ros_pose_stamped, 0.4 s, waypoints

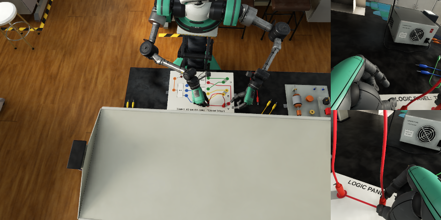R 612 134 71, -3 51 -86, 99 11 3, 1, tips 16 34 124, 16 55 126, 7 45 63, -10 43 56, -22 42 51. L 614 277 111, 20 -72 -67, -96 -26 0, 12, tips 15 -28 125, 15 -66 126, 7 -43 74, -10 -40 66, -22 -39 60. Base. Camera 1227 91 1396, -37 -14 -92, -17 98 -8
right_pose: {position: {x: 0.6122, y: 0.1336, z: 0.0714}, orientation: {x: -0.640, y: -0.721, z: -0.189, w: 0.186}}
right_gripper: {position: 0.0005}
right_thumb: {thumb_x: 0.0156, thumb_y: 0.0344, thumb_z: 0.1237}
right_index: {index_x: 0.0162, index_y: 0.0549, index_z: 0.1256}
right_middle: {middle_x: 0.0067, middle_y: 0.0448, middle_z: 0.0632}
right_ring: {ring_x: -0.0098, ring_y: 0.0430, ring_z: 0.0557}
right_little: {little_x: -0.0224, little_y: 0.0416, little_z: 0.0506}
left_pose: {position: {x: 0.6145, y: 0.2768, z: 0.1114}, orientation: {x: 0.726, y: -0.553, z: 0.325, w: 0.248}}
left_gripper: {position: 0.0117}
left_thumb: {thumb_x: 0.0154, thumb_y: -0.0279, thumb_z: 0.1245}
left_index: {index_x: 0.0150, index_y: -0.0657, index_z: 0.1256}
left_middle: {middle_x: 0.0066, middle_y: -0.0434, middle_z: 0.0740}
left_ring: {ring_x: -0.0101, ring_y: -0.0401, ring_z: 0.0659}
left_little: {little_x: -0.0216, little_y: -0.0388, little_z: 0.0597}
base: {forward: 0.0000, left: 0.0000, turn_left: 0.000}

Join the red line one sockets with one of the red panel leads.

right_pose: {position: {x: 0.6115, y: 0.1327, z: 0.0618}, orientation: {x: -0.641, y: -0.721, z: -0.187, w: 0.186}}
right_gripper: {position: 0.0000}
right_thumb: {thumb_x: 0.0209, thumb_y: 0.0699, thumb_z: 0.1058}
right_index: {index_x: 0.0243, index_y: 0.0190, index_z: 0.1038}
right_middle: {middle_x: 0.0067, middle_y: 0.0448, middle_z: 0.0634}
right_ring: {ring_x: -0.0099, ring_y: 0.0431, ring_z: 0.0555}
right_little: {little_x: -0.0221, little_y: 0.0416, little_z: 0.0505}
left_pose: {position: {x: 0.6146, y: 0.2768, z: 0.1115}, orientation: {x: 0.726, y: -0.553, z: 0.325, w: 0.248}}
left_gripper: {position: 0.0113}
left_thumb: {thumb_x: 0.0152, thumb_y: -0.0280, thumb_z: 0.1245}
left_index: {index_x: 0.0149, index_y: -0.0655, index_z: 0.1255}
left_middle: {middle_x: 0.0066, middle_y: -0.0436, middle_z: 0.0741}
left_ring: {ring_x: -0.0102, ring_y: -0.0406, ring_z: 0.0660}
left_little: {little_x: -0.0214, little_y: -0.0395, little_z: 0.0598}
